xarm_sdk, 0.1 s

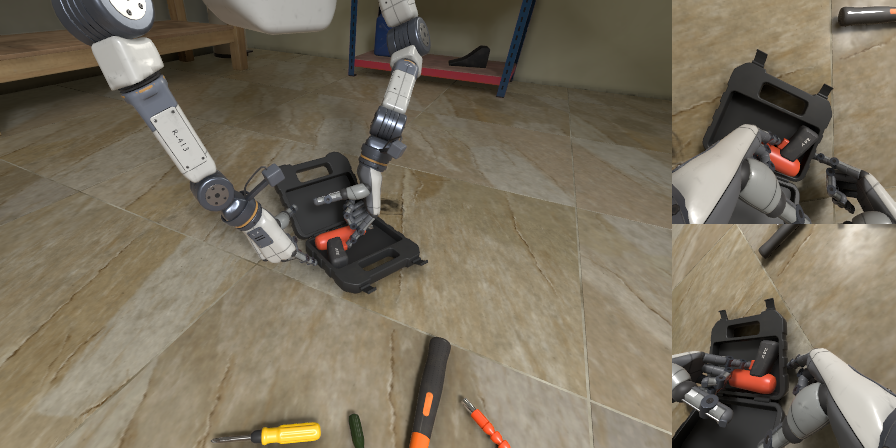R 272 -120 56, -35 82 -46, 71 -9 -70, 72, tips 15 -13 123, 15 106 124, 6 44 75, -10 40 66, -22 39 59. L 294 -55 74, -31 -80 -52, -43 -37 82, 72, tips 15 12 123, 14 -107 123, 6 -44 74, -10 -40 66, -21 -39 60. Camera 763 -429 490, -64 51 -57, 61 79 2
right.set_servo_cartesian([272.1, -119.9, 55.6, -123.3, -33.2, 43.0])
right.set_gripper_position(639)
right.move_thumb(14.6, -12.5, 122.8)
right.move_index(15.3, 105.6, 123.6)
right.move_middle(6.0, 43.6, 74.7)
right.move_ring(-9.9, 40.1, 66.4)
right.move_little(-21.7, 38.7, 59.3)
left.set_servo_cartesian([294.5, -55.2, 74.4, 122.2, -13.0, -29.1])
left.set_gripper_position(641)
left.move_thumb(15.1, 12.0, 123.1)
left.move_index(14.4, -107.0, 123.1)
left.move_middle(6.0, -43.8, 73.9)
left.move_ring(-9.8, -40.0, 66.0)
left.move_little(-21.4, -39.1, 59.7)

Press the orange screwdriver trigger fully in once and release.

right.set_servo_cartesian([272.0, -117.9, 55.6, -123.2, -33.3, 43.0])
right.set_gripper_position(632)
right.move_thumb(14.6, -12.5, 123.2)
right.move_index(15.4, 105.0, 123.8)
right.move_middle(5.8, 43.4, 74.4)
right.move_ring(-10.2, 40.3, 66.2)
right.move_little(-21.5, 38.8, 59.3)
left.set_servo_cartesian([293.6, -66.3, 74.4, 122.0, -13.1, -29.1])
left.set_gripper_position(627)
left.move_thumb(14.9, 11.9, 123.1)
left.move_index(15.4, -105.0, 124.1)
left.move_middle(6.0, -43.8, 74.0)
left.move_ring(-9.8, -40.0, 65.5)
left.move_little(-21.2, -39.1, 59.4)
